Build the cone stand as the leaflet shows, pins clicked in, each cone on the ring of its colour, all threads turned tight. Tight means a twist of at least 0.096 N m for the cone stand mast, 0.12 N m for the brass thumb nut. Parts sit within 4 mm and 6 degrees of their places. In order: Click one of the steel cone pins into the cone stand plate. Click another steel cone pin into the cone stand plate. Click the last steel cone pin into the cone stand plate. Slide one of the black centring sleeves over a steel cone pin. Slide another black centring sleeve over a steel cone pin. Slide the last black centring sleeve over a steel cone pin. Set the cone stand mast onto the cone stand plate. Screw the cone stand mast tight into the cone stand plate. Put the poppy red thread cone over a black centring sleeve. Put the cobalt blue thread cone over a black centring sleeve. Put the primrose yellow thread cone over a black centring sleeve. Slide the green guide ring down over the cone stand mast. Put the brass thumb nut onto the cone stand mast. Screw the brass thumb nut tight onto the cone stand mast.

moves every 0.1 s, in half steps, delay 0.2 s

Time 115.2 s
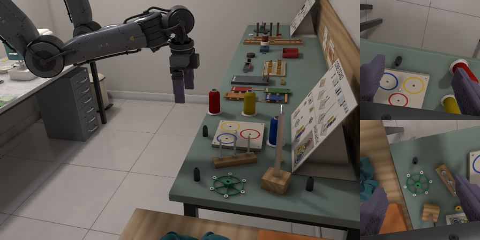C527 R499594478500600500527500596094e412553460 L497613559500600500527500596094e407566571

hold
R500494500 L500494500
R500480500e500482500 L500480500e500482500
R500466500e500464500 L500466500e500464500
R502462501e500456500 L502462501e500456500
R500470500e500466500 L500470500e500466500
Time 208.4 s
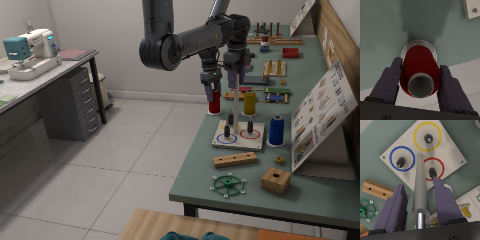C527 R546613536500600500563500577039e486558470 L530650592511599490433500425049e554530650

R498500499500464500500
R498500499500496500500
R500500500500524500500
R500500500500552500500
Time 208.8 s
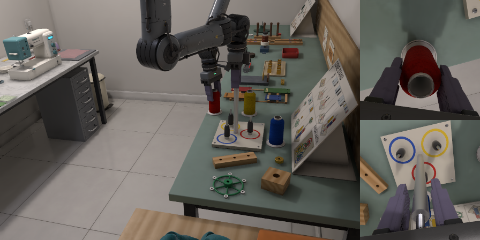C527 R545613536500600500529500596025e483557470 L530650592511599490433500425049e554530650

R501500498500576500500
R501500498500596500500
R501500498500610500500
R499500498500614500500
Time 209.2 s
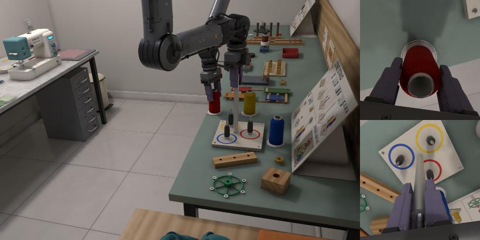C527 R546613536500600500567500574018e485558470 L530650592511599490433500425049e554530650

R499500498500614500500
R499500498498614499500
R498500499500614500500
R498500499500614500500
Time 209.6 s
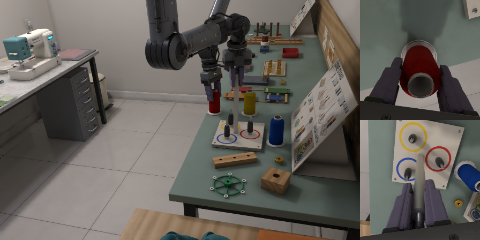C527 R546613536500600500600500498018e489558470 L530650592511599490433500425049e554530650

R498500499500612500500
R498500499499602502500
R498500499499588502500
R499500502499564502500
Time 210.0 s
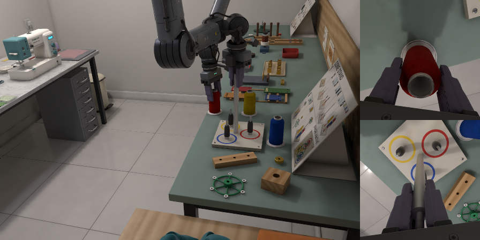C527 R546613536501600501565500424018e495557470 L530650592511599490433500425049e554530650

R500500500499540502500
R498500499500524500500
R500500500500514500500
R500500500500508500500
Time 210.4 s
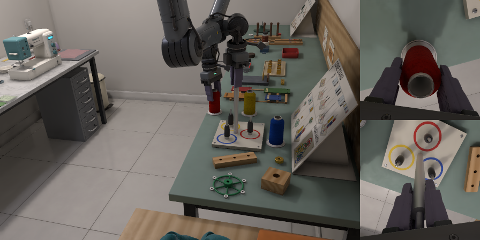C527 R546613536500600500528500404018e500557471 L530650592511599490433500425049e554530650

hold
hold
R500500500500506500500
R500500500500510500500
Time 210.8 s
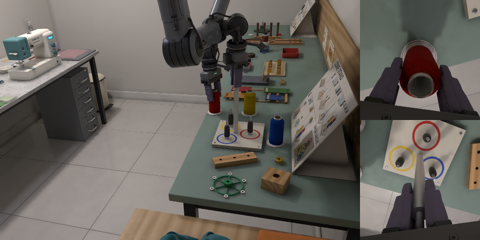C527 R546613536500600500524500403018e500557471 L530650592511599490433500425049e554530650

R500500500500510500500
R500500500500510500500
R500500500500510500500e494500500
R500500500500508500500e490502499
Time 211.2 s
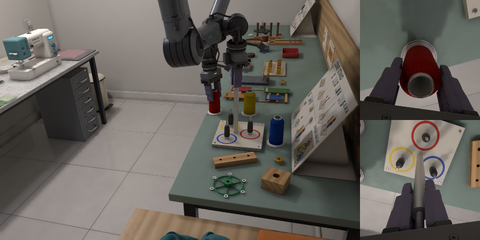C527 R546613536500600500518500402018e501557471 L530650592511599490433500425049e554530650

hold
hold
hold
R498500499500502500520
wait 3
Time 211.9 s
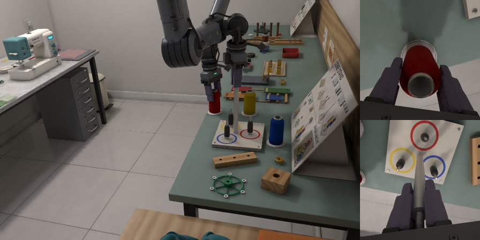C527 R546613536500600500514500401018e500557471 L530650592511599490433500425049e554530650

hold
hold
hold
hold
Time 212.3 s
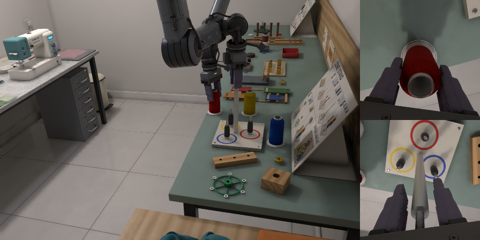C527 R545613536500600500514500401038e500557471 L530650592511599490433500425049e554530650

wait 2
R486498498500496500500 L498486499500504500500
R466496495500492500500 L499466498500510500500
R446500477500484500500 L502438494500520500500
R437506457500478500500 L505414491500532500500
R454520433500478500500 L508402488500540500500
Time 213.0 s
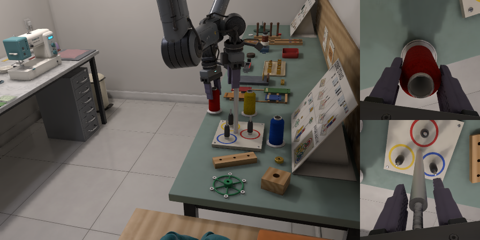C527 R542612536500600500517500401038e499557468 L529647592511599490431500428049e555528652

R484532415500478500500 L515400483500546500500
R505538408500478500500 L528408473500552500500e532444519
R517540409500480500500 L542422462500558500500
R528540408500480500500 L558448448500562500500
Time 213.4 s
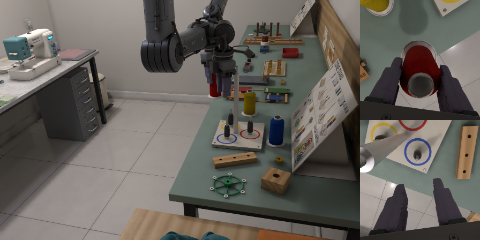C527 R533616522500600500533500406038e484556459 L531626589508599487413500451049e559516659

R535542406498478499500 L573474439500564500500
R537542404498476499500 L580492431500564500500
R537540406499474498500 L577500426502566501500
R530538409501476498500 L566504421502570501500
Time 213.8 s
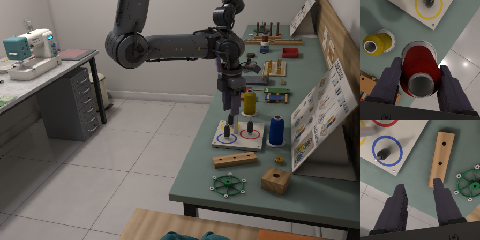C527 R538625502500600500548501412038e461554474 L543614578501599484400501496049e570510655

R527534410500480500500 L555506414502574501500e573508389
R519526431500484500500 L540512407500576500500e563508379
R512518451500490500500 L525520403500574500500
R503512474500494500500 L507526407500564500500
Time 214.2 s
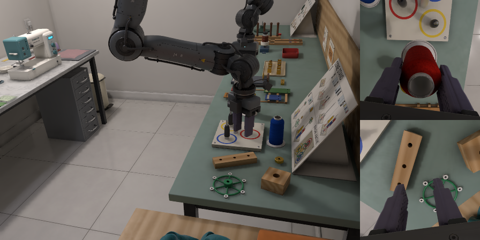C527 R545633481500600500563501422038e461553488 L558614561493599487412500547049e586513634

R504504485 L496528410500550500500
L493524429501534498500
L493516452501522498500
L494510476500514500500
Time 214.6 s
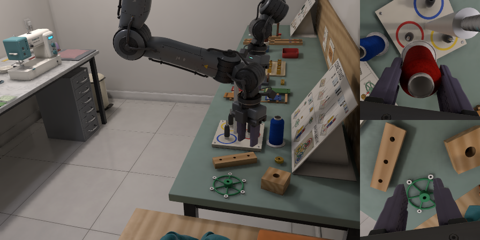C527 R547636474500600501567501426038e464553490 L561620540487599492445500583049e594516607

L497506487
L499502496498502499500
hold
hold
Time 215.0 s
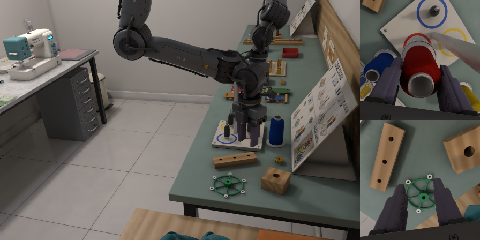C527 R547636474500600500567500426038e464553490 L559623533487599494455500589049e593518598

hold
L500512500
L498530499
L498554499
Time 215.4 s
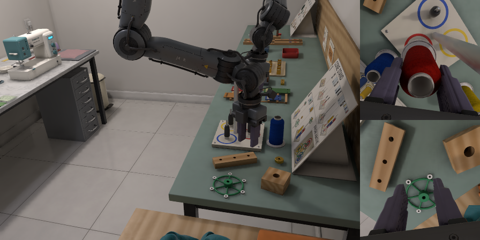C527 R547636474500600500567500426038e464553490 L559623532487599493456501590049e593518598

L498572499
L500576500
L500568500500500500500
L500548500
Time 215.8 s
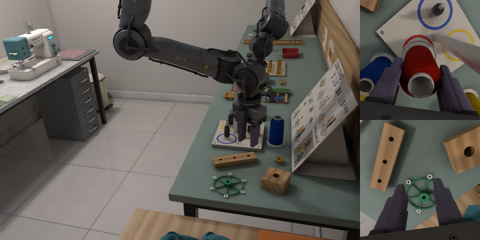C527 R547636474500600500567500426038e464554490 L559634532487599493455500590049e590523596

L500528500
L502514501
L500506500
L500502500
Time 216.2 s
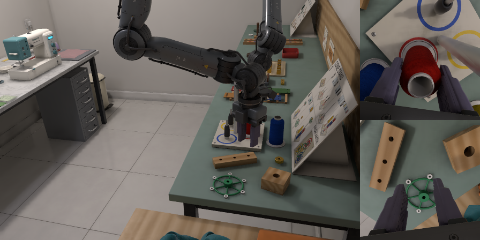C527 R547636474500600500567500426038e464554490 L559645532487599493456500590049e586528592

hold
hold
L498502499500500500513
hold
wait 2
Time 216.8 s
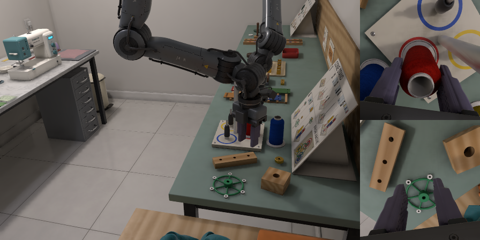C527 R547636474500600500567500426038e464553490 L559646532487599493456500590049e585529592

hold
hold
L502492501500496500500
L501478502500490500500
